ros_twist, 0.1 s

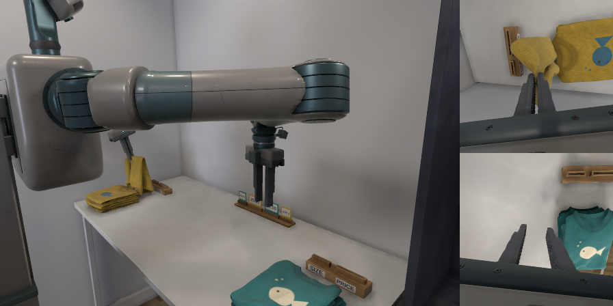R 522 -289 239, 0 0 -100, -17 -99 0, 40. L 502 640 222, 27 3 -96, -96 -10 -27, 6. Base. Camera -114 -859 582, 64 73 -22, 75 -66 -2

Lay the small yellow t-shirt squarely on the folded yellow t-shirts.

right_twist: {linear: {x: 0.000, y: 0.000, z: 0.000}, angular: {x: 0.00, y: 0.00, z: 0.00}}
right_gripper: {position: 0.040}
left_twist: {linear: {x: -0.070, y: -0.010, z: -0.053}, angular: {x: 0.01, y: -0.07, z: 0.00}}
left_gripper: {position: 0.004}
cmd_vel: {linear: {x: 0.000, y: 0.000}, angular: {z: 0.00}}
